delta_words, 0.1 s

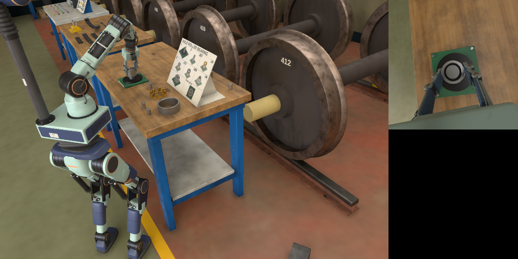R -504 799 2009, -24 90 35, 83 0 56, 56. Base. Camera 1730, -5 55 84, 100 9 0

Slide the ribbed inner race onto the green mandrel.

R down 4 close 10 B500500500
